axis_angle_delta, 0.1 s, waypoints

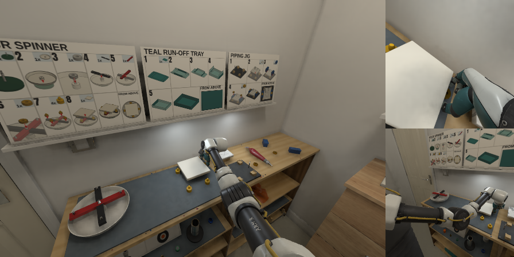R 596 -565 27, 0 0 -100, 99 -17 0, 27, tips 15 18 124, 15 76 125, 6 43 74, -10 40 66, -21 39 59. Base. Head -38 24. Camera 85 -62 617, 71 -55 -44, -61 -79 2

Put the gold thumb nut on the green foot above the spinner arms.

position: 0.0 0.2 -0.3; rotation: 0.92 0.34 -0.20 0.5; gripper: 2.6; thumb: 0.1 0.0 0.0; index: 0.0 0.0 0.0; middle: 0.0 0.0 0.0; ring: 0.0 0.1 0.0; little: 0.0 0.0 0.0
base: 0.0 -0.1 0.0
